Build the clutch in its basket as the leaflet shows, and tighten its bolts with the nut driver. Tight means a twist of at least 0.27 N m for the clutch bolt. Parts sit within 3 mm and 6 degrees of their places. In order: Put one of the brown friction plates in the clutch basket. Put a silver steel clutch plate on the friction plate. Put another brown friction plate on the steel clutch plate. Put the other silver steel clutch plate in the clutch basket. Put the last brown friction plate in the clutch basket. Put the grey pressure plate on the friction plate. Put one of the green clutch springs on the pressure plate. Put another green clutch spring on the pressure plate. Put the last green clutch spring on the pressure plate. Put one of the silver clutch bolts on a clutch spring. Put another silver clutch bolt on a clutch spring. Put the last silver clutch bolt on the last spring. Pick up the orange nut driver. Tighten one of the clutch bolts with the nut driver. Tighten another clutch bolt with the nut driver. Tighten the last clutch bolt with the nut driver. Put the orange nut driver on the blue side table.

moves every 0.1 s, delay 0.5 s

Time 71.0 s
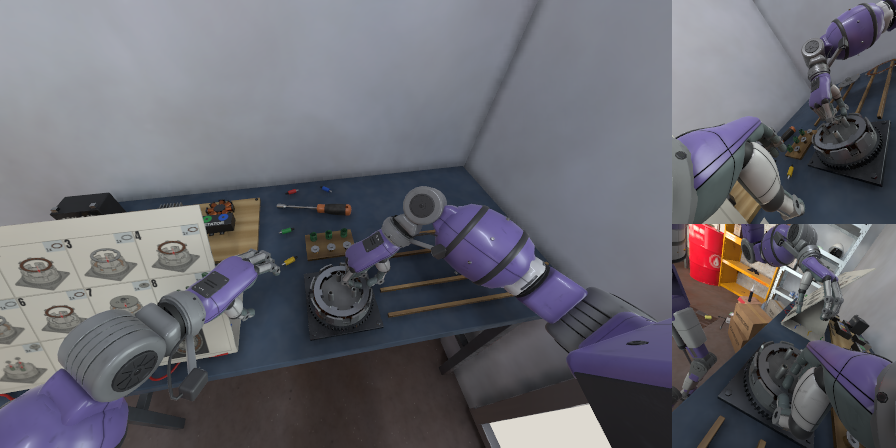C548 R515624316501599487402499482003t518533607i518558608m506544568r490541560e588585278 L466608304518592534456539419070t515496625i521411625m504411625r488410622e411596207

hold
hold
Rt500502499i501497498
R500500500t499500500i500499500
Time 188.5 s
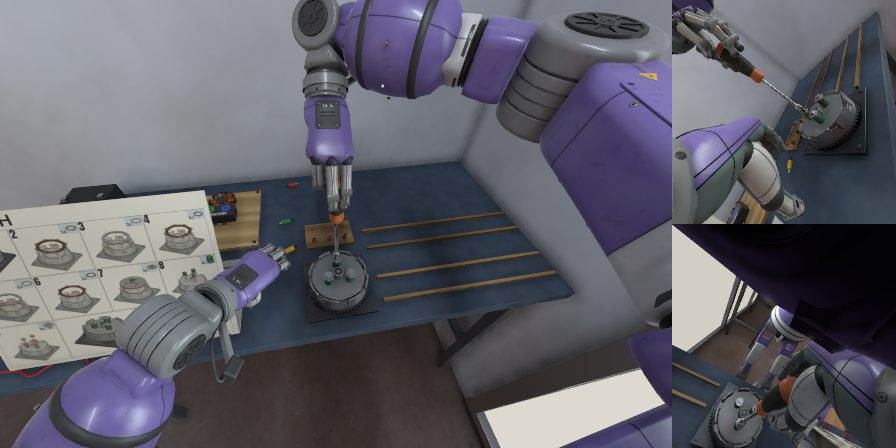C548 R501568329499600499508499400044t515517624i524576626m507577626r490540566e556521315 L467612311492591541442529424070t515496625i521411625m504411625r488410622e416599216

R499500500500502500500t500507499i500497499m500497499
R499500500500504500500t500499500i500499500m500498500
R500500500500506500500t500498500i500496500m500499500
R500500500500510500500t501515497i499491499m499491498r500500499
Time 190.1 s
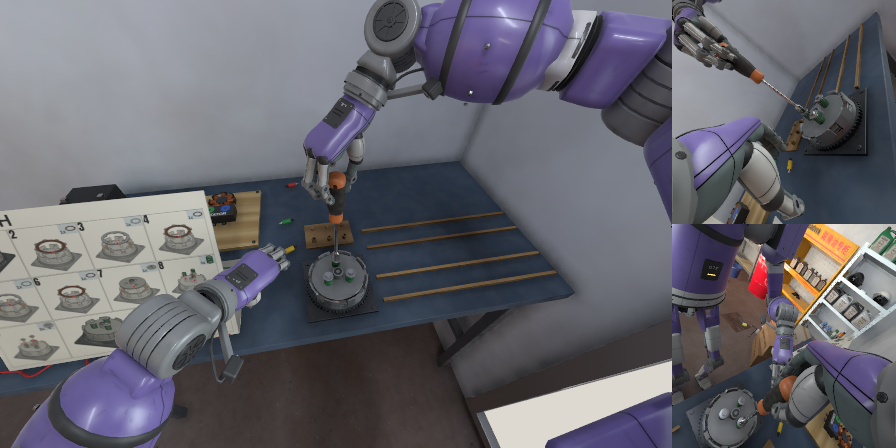C548 R501568329501600500409501459024t514527624i524565625m506568625r490540559e587519305 L467612311492591541442529424070t515496625i521411625m504411625r488410622e416600216

R499500499500543500500t502520494i499491497m500489496r500501500e495494502
R499500500500545500500t503526492i498488496m500487495e490506510
R500500502500549500500t503525492
R500500501500553500500t503524493i498489497
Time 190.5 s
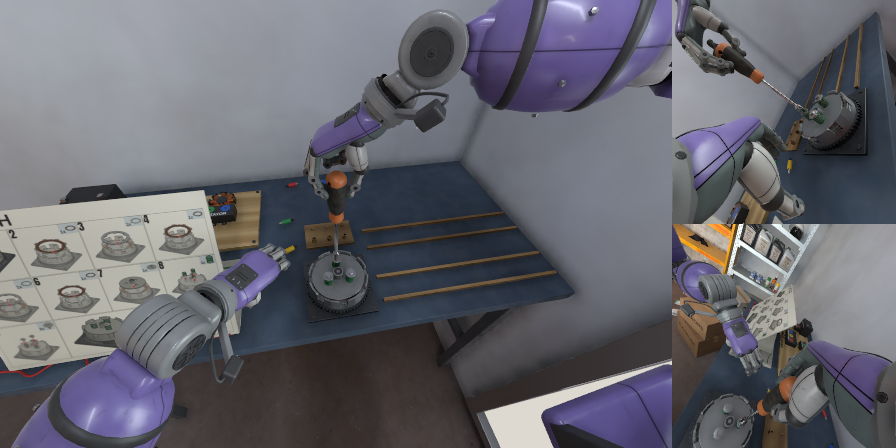C548 R501568329500600500404500529026t515525624i524566625m506568625r490541557e593509297 L467612311492591541442529424070t515496625i521411625m504411625r488410622e416599216

R499499500501558500500r500501499
R499500501501559500500t503523493e444483519
R499500501500559499500t503521493i498490497m499489496e440482515
R500500501500560499500t503519494i498491497e441486511
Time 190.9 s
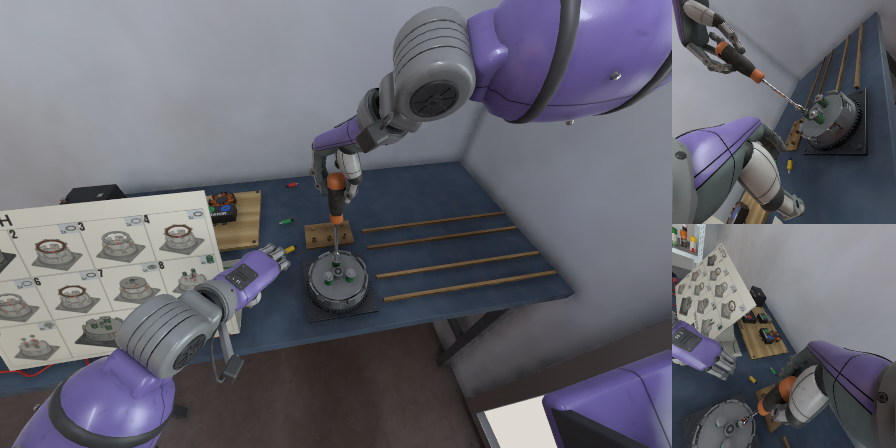C548 R501567328500600499438501579025t514526624i524565625m506568625r490543556e589507300 L467612311492591541442529424070t515496625i521411625m504411625r488410622e416600216

R500500500500560499500t503517495i498492498m500490497e443486505
R500500499500560499500e448483498 Le500502500
R500500499500551499500t503519494i498491497e457481493
R500501500500536499500e472490495
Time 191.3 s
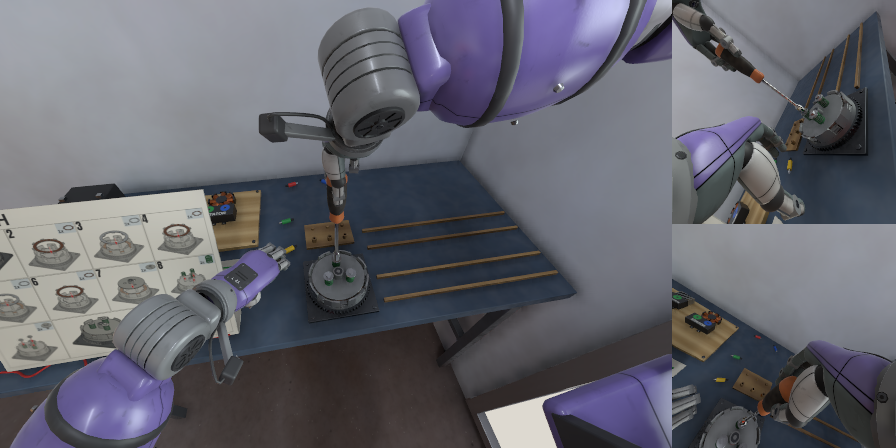C548 R501568329499600500513500599025t514526624i524565625m506568625r490544556e569501307 L467612311492591541442529424070t515496625i521411625m504411625r488410622e416599216

R500501500500520500500
Rt503522494i498489497m500488496
R500501500499502500500t503524493i498488497m500487495
Rt503524492
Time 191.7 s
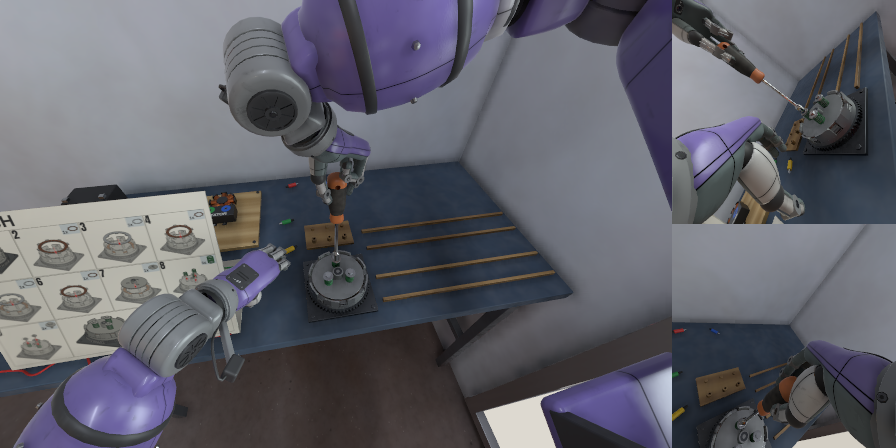C548 R501568329500600500583500556025t515526624i524566625m506568625r490544555e548495307 L467613311492591541442529424070t515496625i521411625m504411625r488410622e416600216

Rt503523493
R500501500500499500500t501513497i499494498m500493498
R500501500500498500500t500501500i500499500m500499500
R500501500500496500500t500499500i500501500m500501500
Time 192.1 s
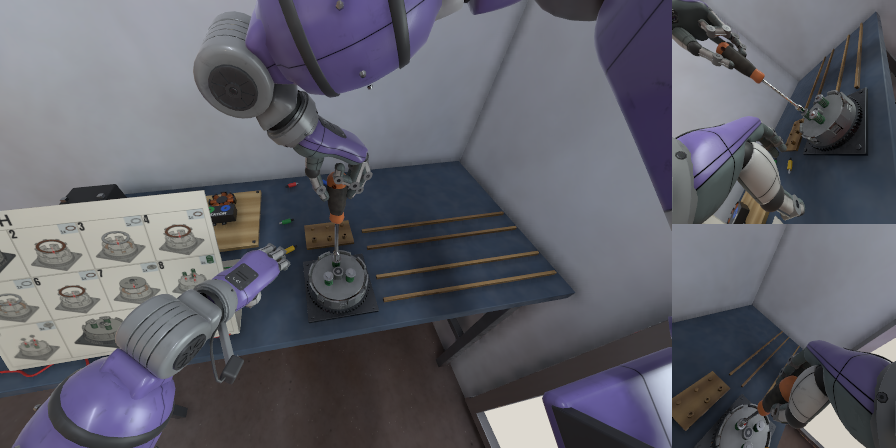C548 R501568329500600500594500534025t515526624i524565625m506568625r490544555e544494307 L467612311492591541442529424070t515496625i521411625m504411625r488410622e416600216

R500501500500493500500t500499500i500502500m500502500
R500501500500483501500t500499500i500502500m500502500
R500501500500465501500t500498500i500503500m500503500e520493496
R501500500500450500500t500492500i500509500m500508500r500498503
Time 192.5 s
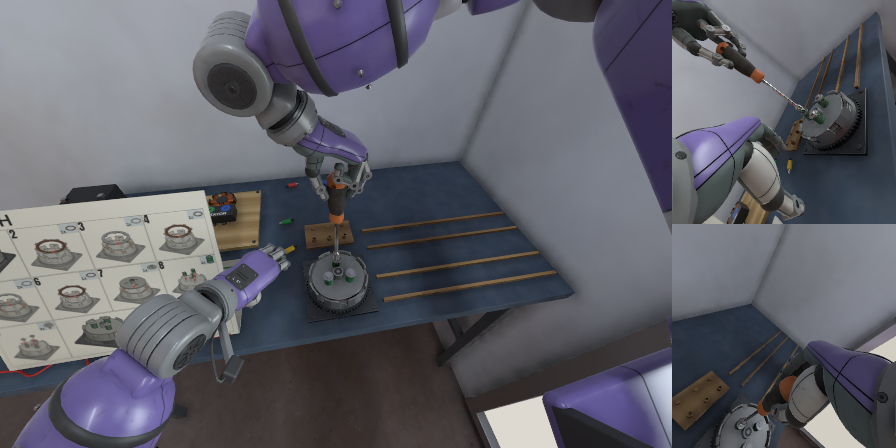C548 R501568329500600500594500533026t515526624i524565625m506568626r490544555e544494307 L467612311492591541442529424070t515496625i521411625m504411625r488410622e416600216

R501500499500445500500t500493500m500506500r500497506
R500499500500444500500t500496500r500498507e548500493
R500500500500444500500r500499506
R500500500500444500500r500500504e555511489
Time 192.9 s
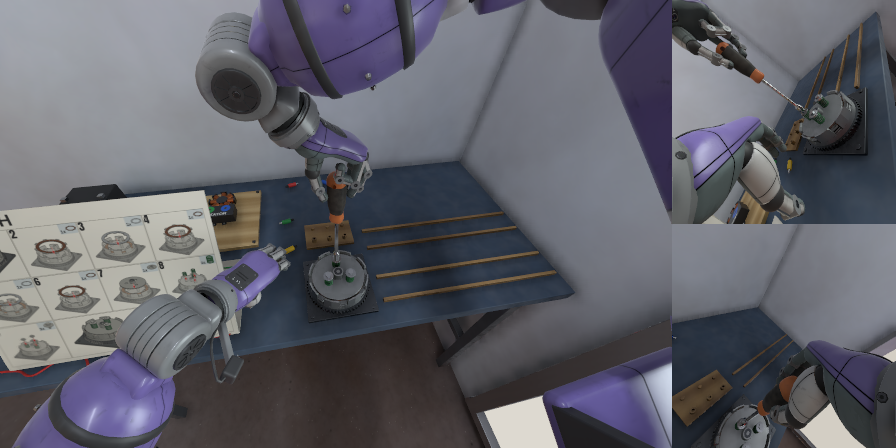C548 R501568329500600500587500550031t515524624i524568625m506570626r490544555e549493306 L467612311492591541442529424070t515496625i521411625m504411625r488410622e417600216

R501501500500445500500r500500503
R501499500500446501500
R501500500499449501500e542520486
R500500501499451500500
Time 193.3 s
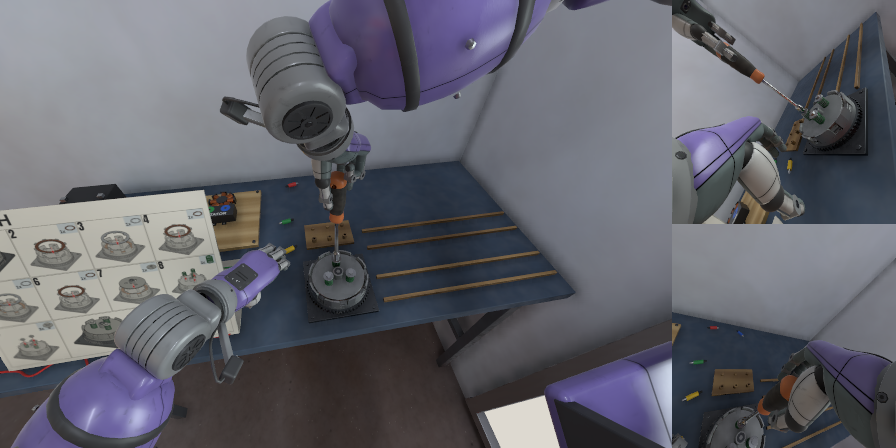C548 R501568329500600500527500596044t515517624i524576625m506577626r490541562e567493303 L467612311492591541442529424070t515496625i521411625m504411625r488410622e416599216

R500500501500455500500
R500500502500459501500
R500500502500460501500
R500500501500458500500
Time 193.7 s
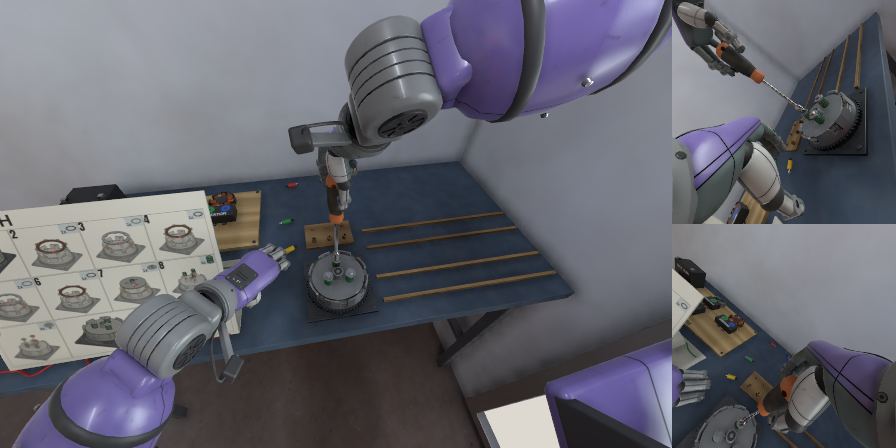C548 R501568329500600500452500588045t515517624i524577625m506577626r490541566e587501298 L467612311492591541442529424070t515496625i521411625m504411625r488410622e416600216

R500500500500458500500
R500501500500453500500
R500501500500448500500e474518521
R499500500500444500500
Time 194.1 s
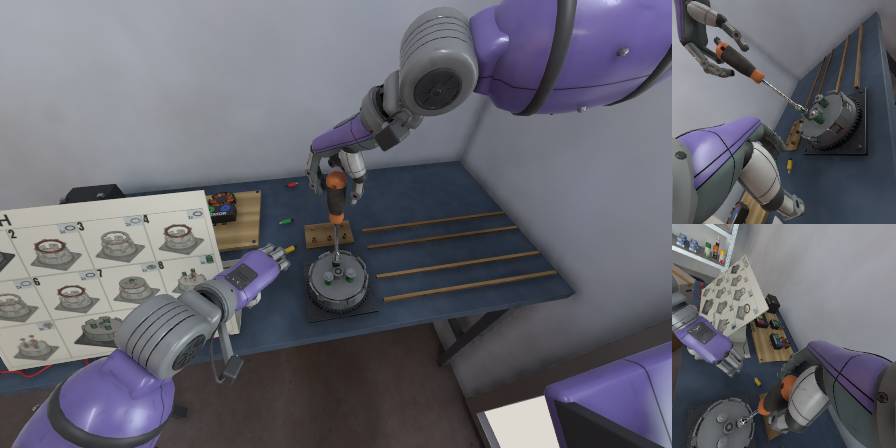C548 R501568329500600500409500542045t515517624i524577625m506577626r490541566e593507297 L467612311492591541442529424070t515496625i521411625m504411625r488410622e416600216

R499500500500443500500e457508523
R499501500500444500500
R499500500500444500500
R500500500500444499500e449502514
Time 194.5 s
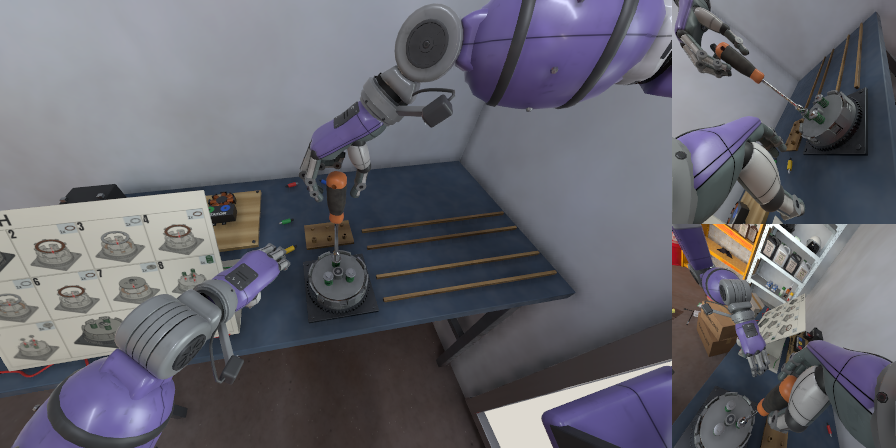C548 R501568329500600500402500481045t515517624i524577625m506577626r490541566e588516304 L467612311492591541442529424070t515496625i521411625m504411625r488410622e416600216

R500501500501444499500
R500500500501459499500
R500500500501481498500
hold
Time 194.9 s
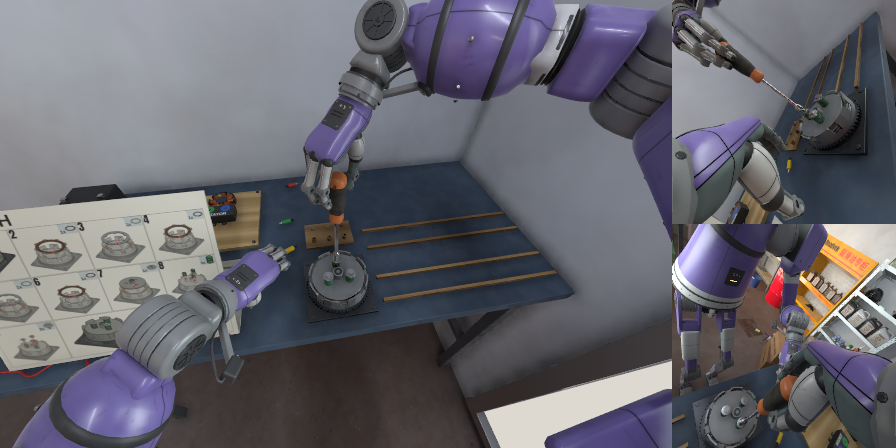C548 R501568329499600500445499417045t515517624i524577625m506577626r490541566e569520312 L467612311492591541442529424070t515496625i521411625m504411625r488410622e416600216

hold
Rt500501500i500499500m500498500
R500499500500502500500t500507500i500493500m500492500
R500499500500504500500t500508500i500492500m500492500
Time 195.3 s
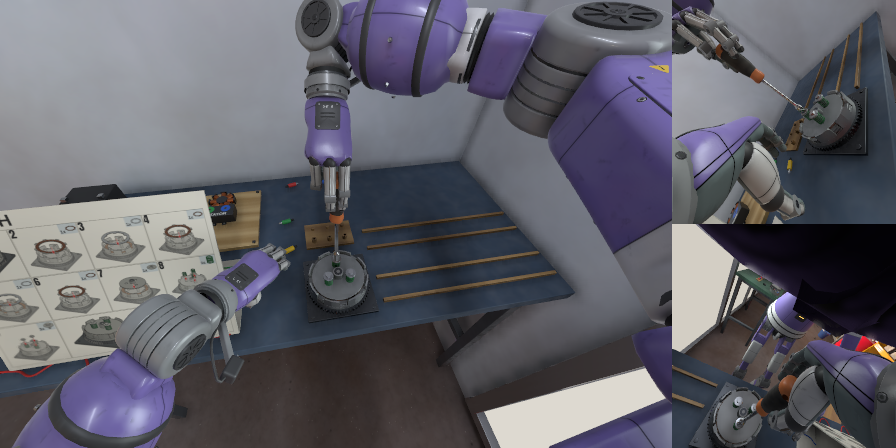C548 R501568329499600499507499400045t515517624i524577625m506577626r490541566e556521315 L467612311492591541442529424070t515496625i521411625m504411625r488410622e417600216

R501500501500505500500t501511498i499495499m500495498r500500499e504496499
R501500500500509500500t500501500i500498500m500497500r500499500
R501500500500515500500t500499500i500499500m500497500
R500500500501532500500t501509498i499493499m500495499r500500499
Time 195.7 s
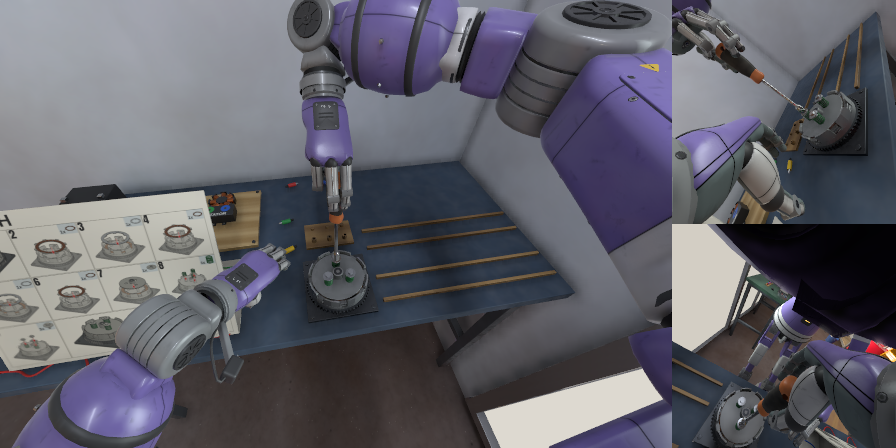C548 R501568329500600500507500400043t515518624i524576625m506575626r490541566e556520315 L467612311492591541442529424070t515496625i521411625m504411625r488410622e416600216

R500501501501548500500t502521494i498489497m500490496r500500497e541499491
R501500500500557500500t502525492i498487496m499489495
R501499500500559501500t503527491i498486496m499487495r500500497e552494481
R500499500500560501500t504529489i498485495m499486494r500500497
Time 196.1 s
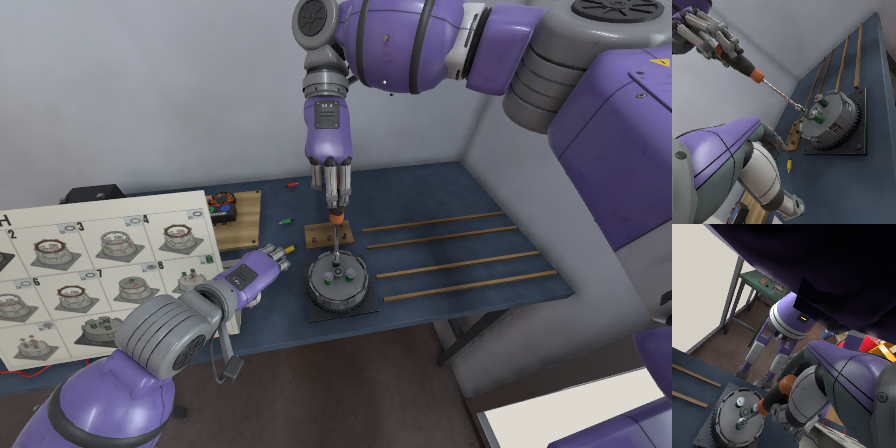C548 R501568329500600500497500400029t515525624i524570625m506568625r490540566e559519314 L467612311492591541442529424070t515496625i521411625m504411625r488410622e416600216

R500499500500559501500t505531488i498484495m500485494r500500497e545488475
R500499500500556501500t505532487i498482495m500484494r500500497
R500499500500551501500t504528489i499484495m500485494r500501497e524475478
R500499499500547501500t504525491i499487496m499488495
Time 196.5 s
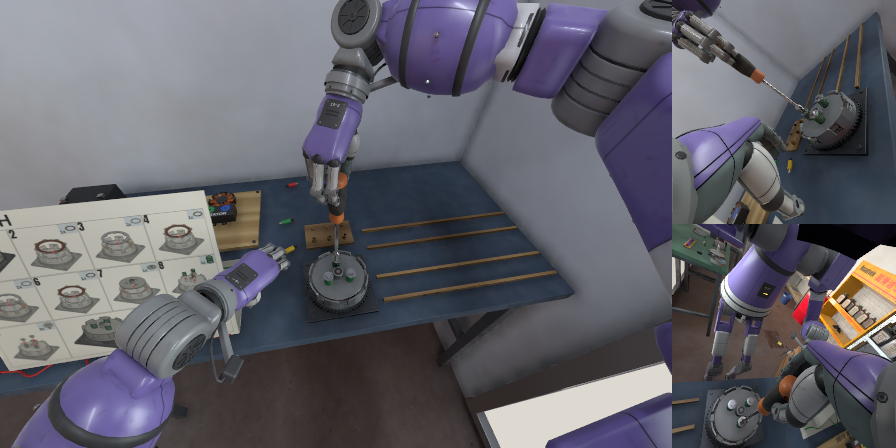C548 R501568329501600500436501423023t514528623i523567625m506566624r490540563e577519310 L467612311492591541442529424070t515496625i521411625m504411625r488410622e416600216

R500499499500542501500t503519494i499490497m499491496r500501498
R500500499500540501500t503514496i499492498m500493498r500501498
R500500499500540500500t502511497i499494498m500495498e497493499
R499500500500543500500t502509498i499495499m500496499r500501499e493507508
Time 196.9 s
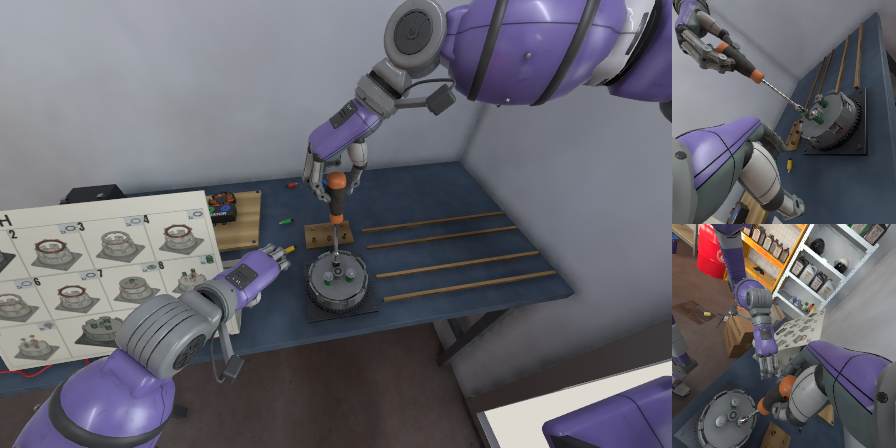C548 R501568329501600500400501494022t514528624i523566625m506565625r490540559e591512300 L467612311492591541442529424070t515496625i521411625m504411625r488410622e416600216

R499500501500547500500t502509498r500501500e485510515
R500499501500551500500t503513497i499493499m500493498
R499500501500556500500t503518495i499491498m500491497
R499500501501559500500e446480518
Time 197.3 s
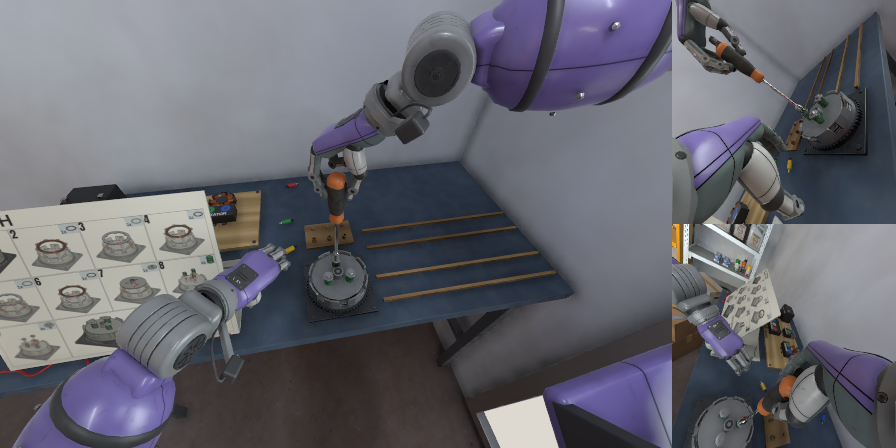C548 R501568329500600500414500550023t514528624i524566625m506565625r490542556e592504297 L467612311492591541442529424070t515496625i521411625m504411625r488410622e416600216

R499500501501559499500t502517496
R500500500500560499500t502515497m499493498e438481510
R500500500499560499500t502513497i499492498
R501500500499559499500t502511497i499493498m500494498e448489502
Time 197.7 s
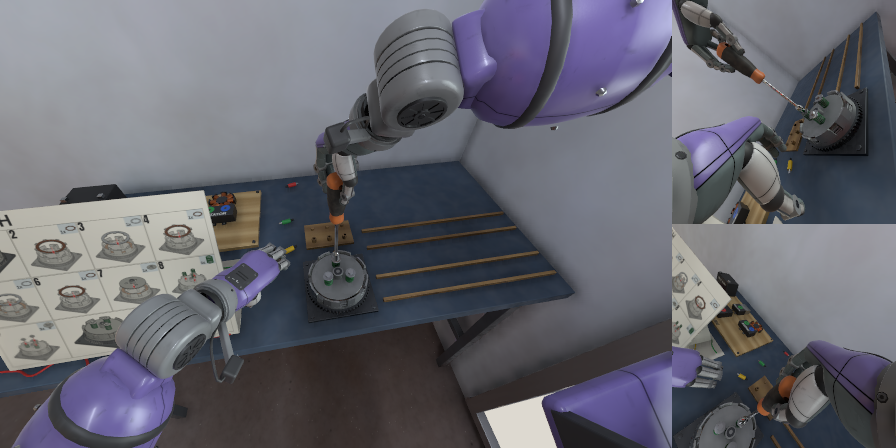C548 R501568329500600499465501594024t515527624i524567625m506565625r490543556e582504303 L467612311492591541442529424070t515496625i521411625m504411625r488410622e416600216

R500500499500557499500t502509498i499495499m500496499e452487497
R500501500500542499500t502507499i499496499m500497499e464485493
R500501500500526499500t502506499i499497499r500500501
R500501500500512500500r500499502
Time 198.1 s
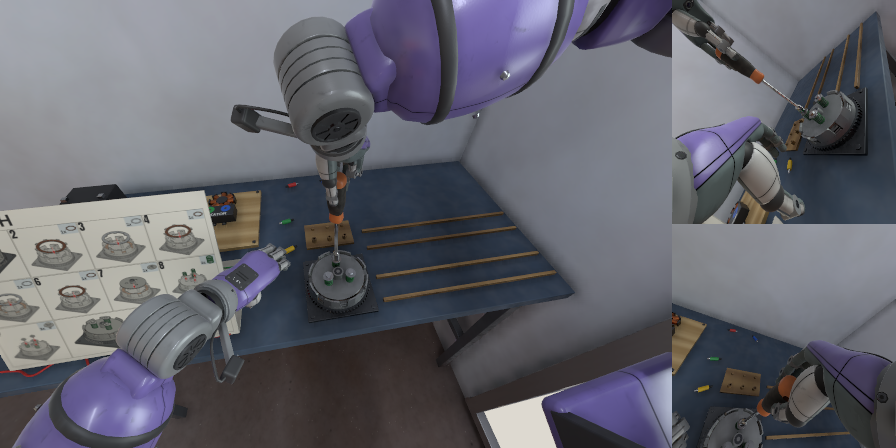C548 R501568329499600500545500589023t515527624i524566625m506565625r490543556e559498308 L467612311492591541442529424070t515496625i521411625m504411625r488410622e417600216

R500502500500504500500t501506499m500498499r500499502
Rm500497499r500499502
Rt501509498i500495499m500496499r500500501
R500501500t501507498i500496499m500497499r500501500
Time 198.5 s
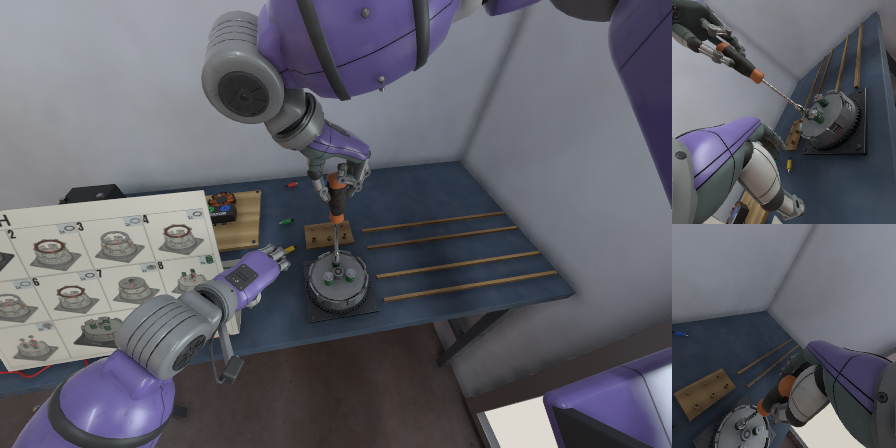C548 R501568329500600500592500540024t515526625i524567625m506565626r490543556e545493306 L467612311492591541442529424070t515496625i521411625m504411625r488410622e417600216

Rt500502500i500499500m500499500r500500499
R500501500500497500500t500499500i499501500m500501500
R500501500500494500500t500499500i499502500m500502500
R500501500500488500500t500498500i500502500m500502500
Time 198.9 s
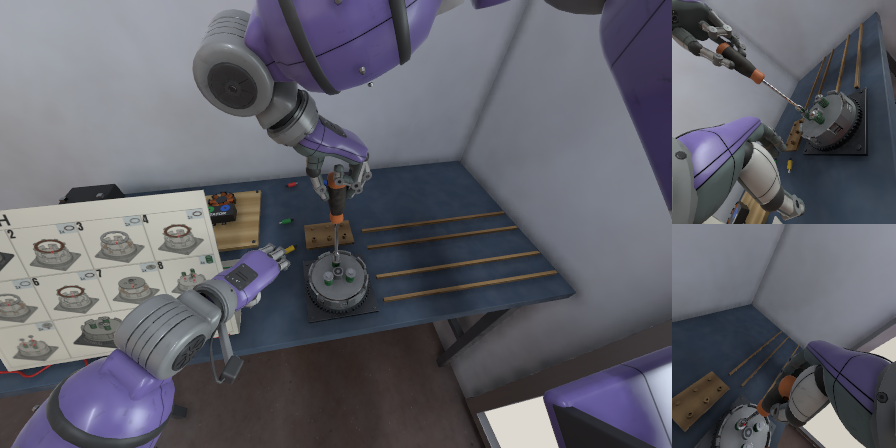C548 R501568329500600500594500533024t515527624i524567625m506565626r490542559e544493306 L467612311492591541442529424070t515496625i521411625m504411625r488410622e417600216

R500501500499472500500t500497500i500503500m500503500
R500500500499455500500t500495500i500505500m500507500r500500502e528493496
R501499500500446500500t500493500i500507500m500509500r500499505
R501499500500445501500m500506500r500499506e546498493
R500501500500445501500r500499505
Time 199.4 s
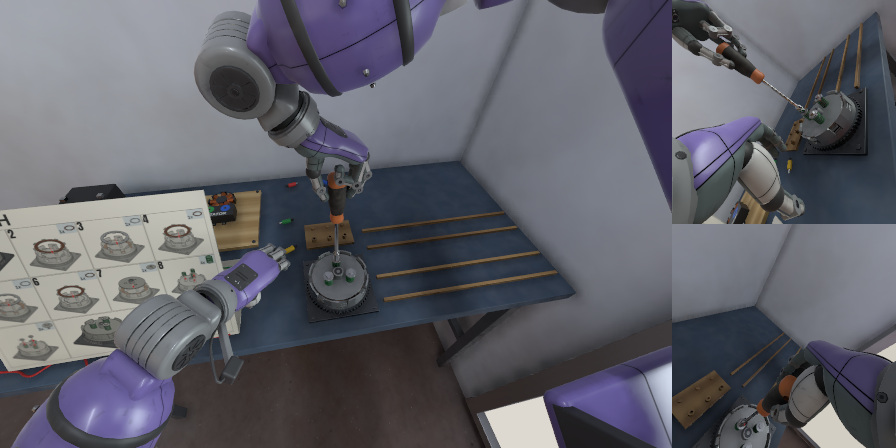C548 R501568329500600500591500541028t515525624i523569625m506567626r490542558e545493306 L467612311492591541442529424070t515496625i521411625m504411625r488410622e416600216

R500500500500444500500e555509490
R500499500500445500500r500500502
R500500500500445501500e553519486
R501500500500449501500
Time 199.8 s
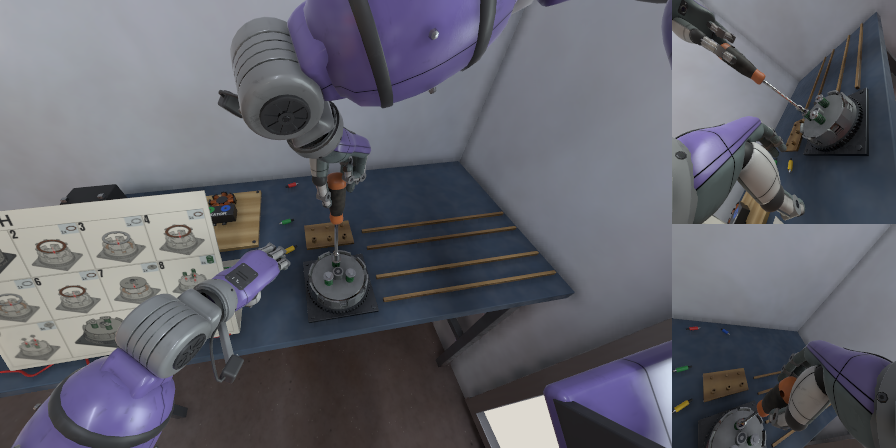C548 R501569329500600500544500590043t515518625i524576626m506576626r490541562e559492305 L467612311492591541442529424070t515496625i521411625m504411625r488410622e416600216

R501500500500451501500
R500500501499455500500
R500500502499459500500
R500500502500460501500
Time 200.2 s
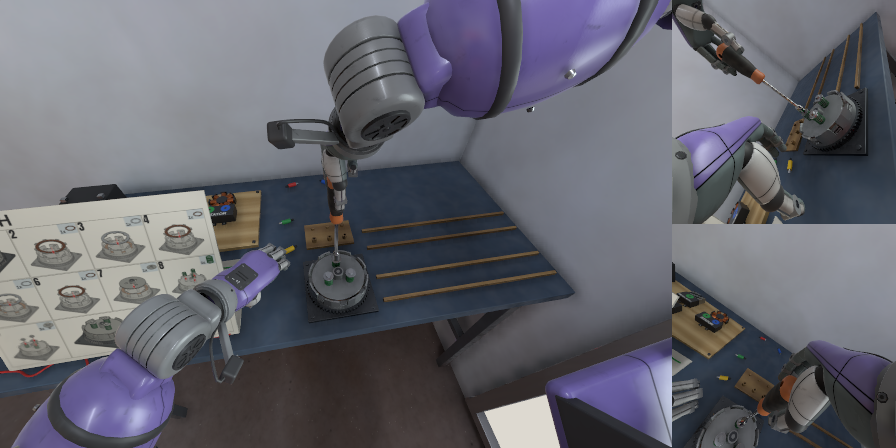C548 R501569329501600500467500594044t515517624i524576625m506576626r490540566e581497300 L467612311493591541442529424070t515496625i521411625m504411625r488410622e416600216

R500500501500459501500
R500500501500458500500
R500500500500456500500
R500501500500451500500
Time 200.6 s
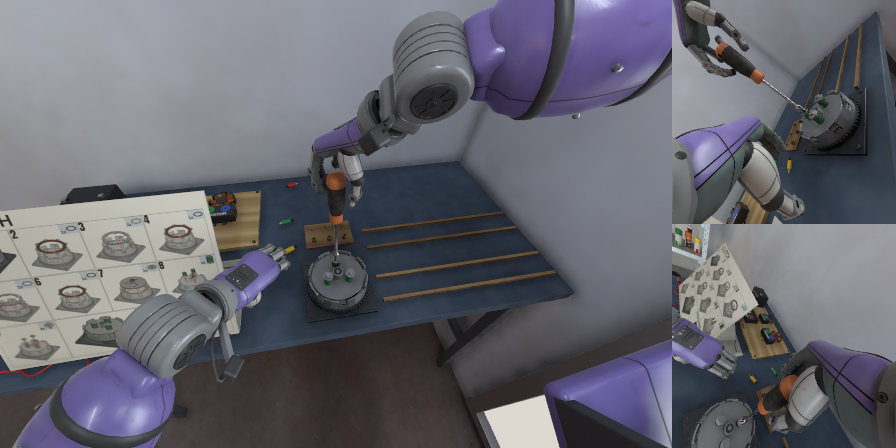C548 R501569329501600500416501555045t515517624i524576625m506576626r490540566e592504297 L467612311492591541442529424070t515496625i521411625m504411625r488410622e416600216

R500501500500446500500e470516522
R499500500500443500500
R499500500500443500500e455507522
R499500499500444500500
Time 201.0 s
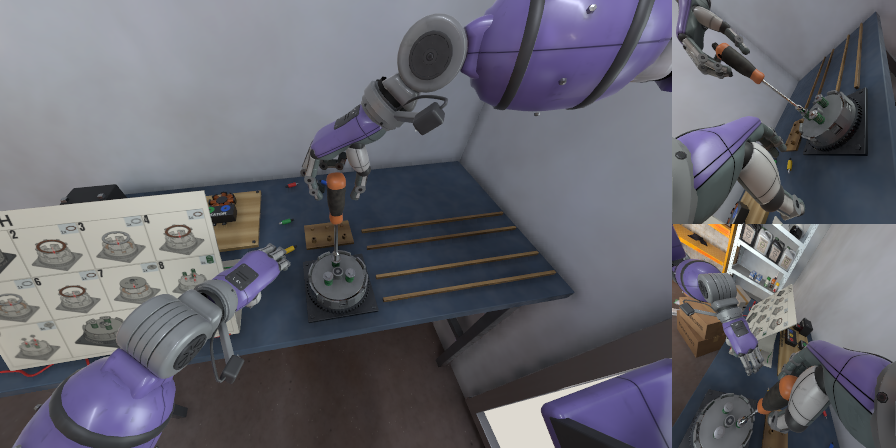C548 R501569329501600500400501499045t515517624i524576625m506576626r490540566e591513301 L467612311492591541442529424070t515496625i521411625m504411625r488410622e416600216

R500500499500443500500e449502516
R500500500501443499500
R500500501501451499500e458498507
R500501500501471499500
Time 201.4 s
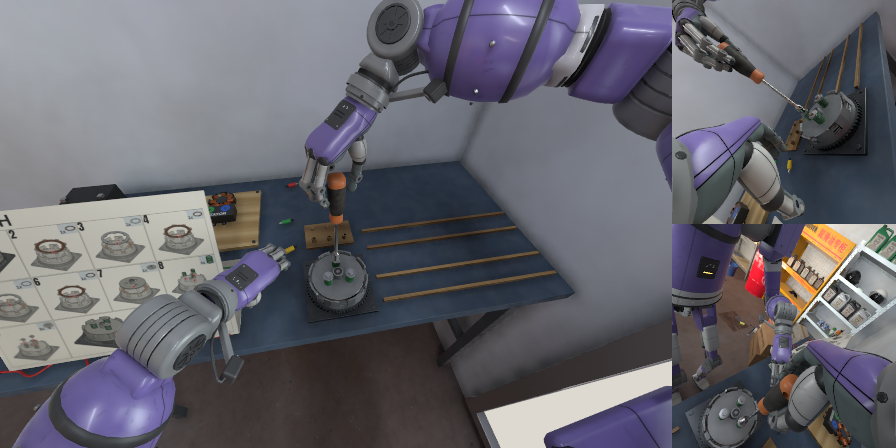C548 R501568329500600500429500429045t515517624i524576625m506576626r490540566e577519309 L467612311492591541442529424070t515496625i521411625m504411625r488410622e416600216

hold
hold
hold
R499499501500501499500t500505500i500496500m500495500
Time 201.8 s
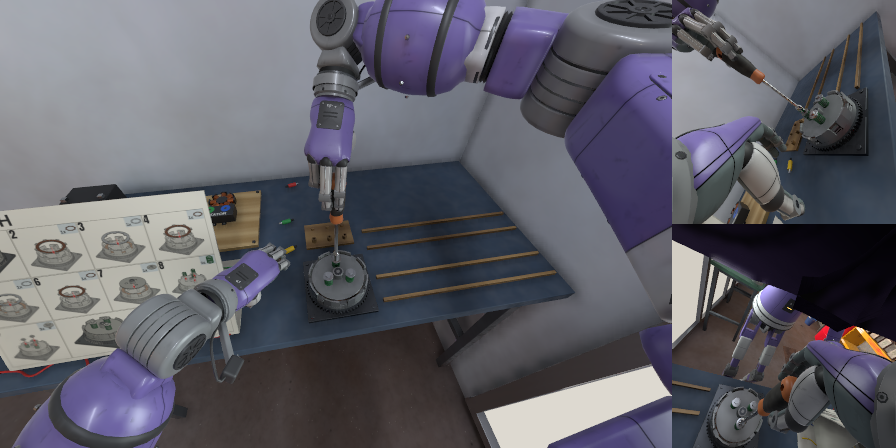C548 R501569329499600499498499400045t515517624i524576625m506576626r490540566e558520315 L467612311492591541442529424070t515496625i521411625m504411625r488410622e417600216

R499499501500502499500t500510500i500490500m500490500
R500499500500503500500t501505499i500497499m500497499
R501500500500505500500t502519496i499491498m500492497r500500498
R501500500500509500500t500503500i500496500m500496500r500500501
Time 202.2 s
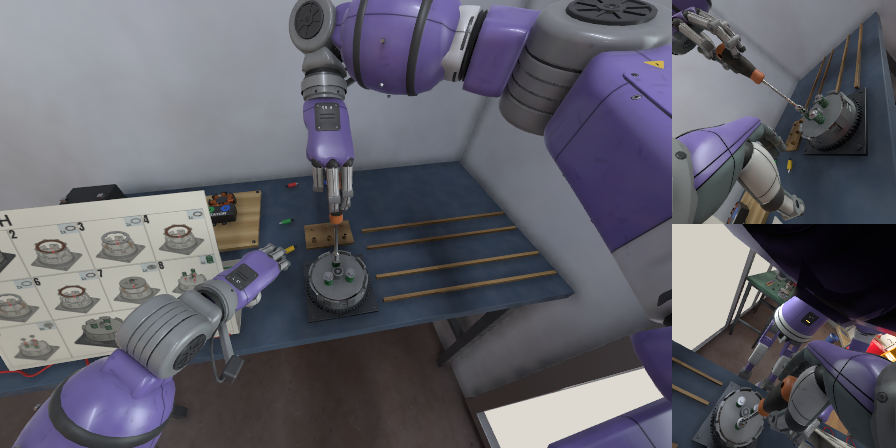C548 R501569329499600500508500400045t515517624i524576625m506576626r490540566e556520315 L467612311492591541442529424070t515496625i521411625m504411625r488410622e416600216

R500500500500516500500t500499500i500501500m500499500r500500501
R500500500500532500500t502515495i499493498m499492497r500500499e527498495
R500501500500548500500t504533488i498486496m499486494r500500497
R501500500500557500500t505539482i498482494m499482492e550495486
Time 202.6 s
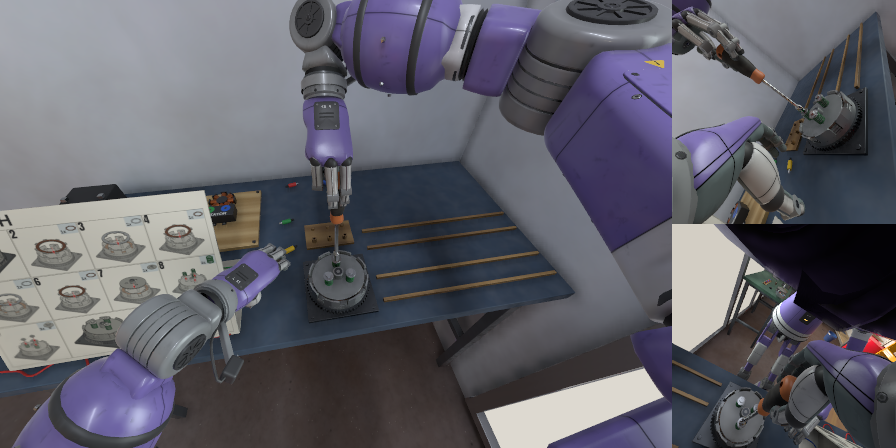C548 R501568329500600500504500400028t515526624i523569625m506569625r490540565e556520315 L467612311492591541442529424070t515496625i521411625m504411625r488410622e416600216

R501499500500559500500t505537483i498481494r500500497
R500500500500559501500t505538482i498479493m500480491r500500497
R500500500501558501500t505537483m500480492r500500497e543488476
R500499500501556501500t504534485i497481494m499481492r500500497
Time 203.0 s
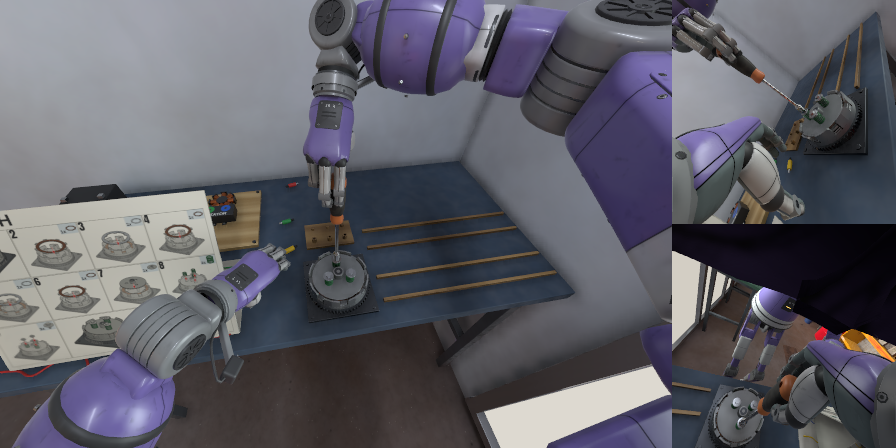C548 R501568329501600500463500407025t515528623i523568625m506568624r490540564e566519313 L467612311493591541442529424070t515496625i521411625m504411625r488410622e417600216

R500499500500551501500t504530488i497484495m499484494e524475478
R500499500500547501500t504526490i497486496m500486495r500501497
R500499499500542501500t503523492i498487497m500488496
R500500499500539500500t503521493i498488497m500489496
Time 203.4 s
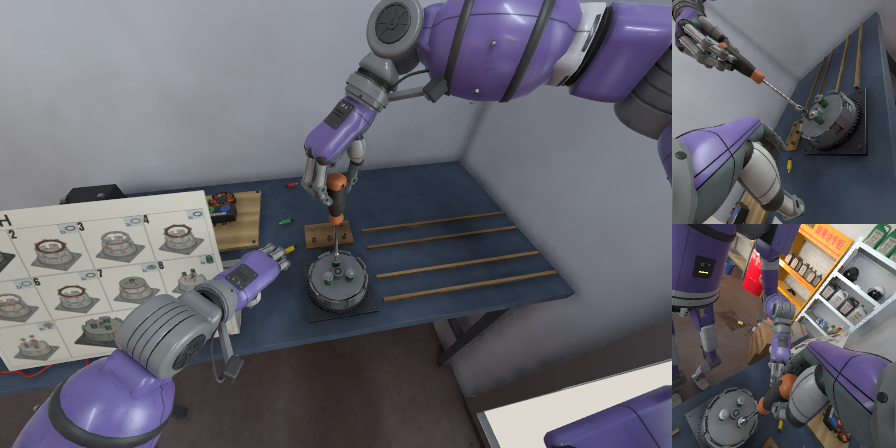C548 R501568329501600500406501466024t515529623i525568625m507568624r490540561e586516305 L467612311493591541442529424070t515496625i521411625m504411625r488410622e416600216

R500500499500540500500t502519494i499489497r500501499e496492499
R499500500500543500500t502518495m500490497e493507508
R499500501500547501500i499490498r500501499e486510514
R500500501500551500500t503522493i498489497m499489496
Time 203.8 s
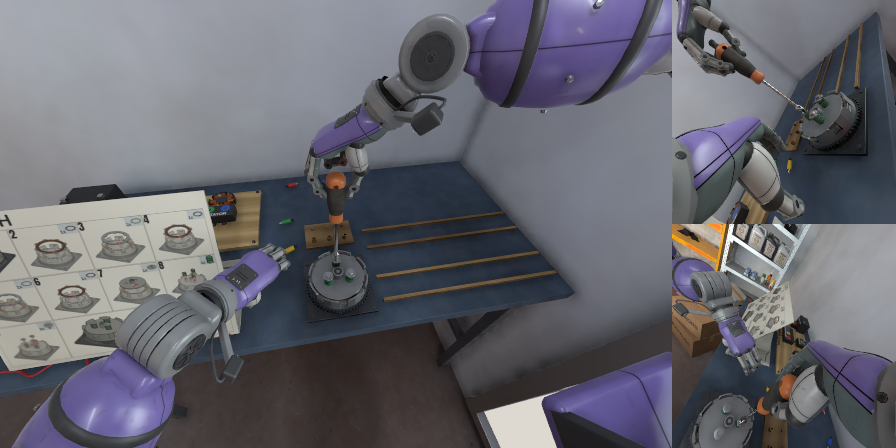C548 R501568329500600500405500532025t515528624i524568625m506568625r490541557e593506297 L467612311492591541442529424070t515496625i521411625m504411625r488410622e416600216

R499500501500556500500t503524492
R499500501500559500500e446481518
R499500501500559499500t503526491i498488496m500488495
R500500500500560499500i498487496m500487495e440481510
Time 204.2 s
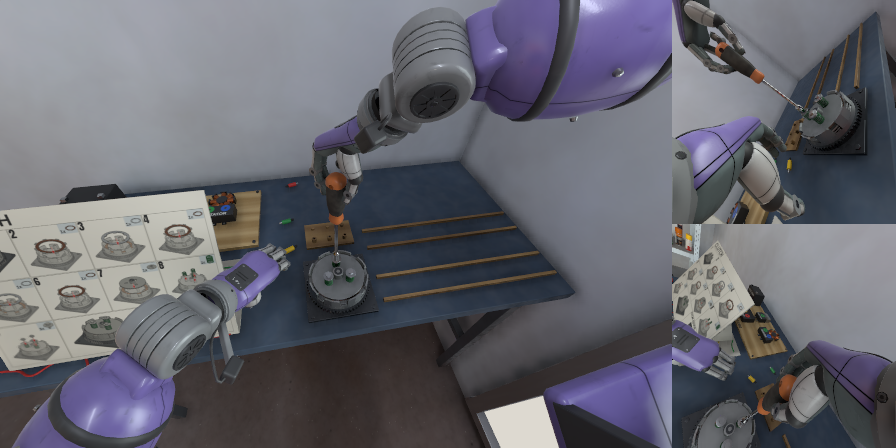C548 R501568329500600499440501580025t515527624i524568625m507567625r490542556e590506299 L467612311492591541442529424070t515496625i521411625m504411625r488410622e416600216

R500500500500560499500t504527490
R500499500500559499500t504528490i499486496e449493504
R500500499499556499500e454493500
R500500499500543499500e466488495
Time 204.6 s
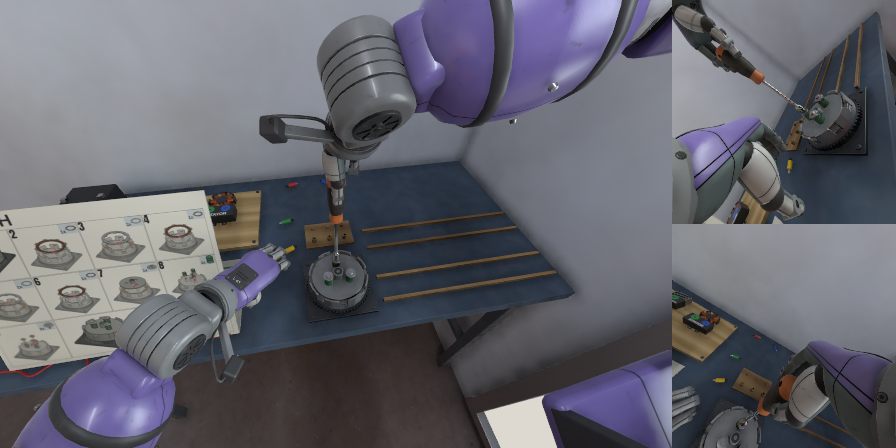C548 R501568329499600499516501599025t515527624i523568625m506567625r490543556e571500306 L467612311492591541442529424070t515496625i521411625m504411625r488410622e416600216

R500501500500526499500t503526490i498487496e477491495
R500501500500512500500t503525492i498488497m499488496
R500501500500504500500t503524492
Rt503523492m500489496
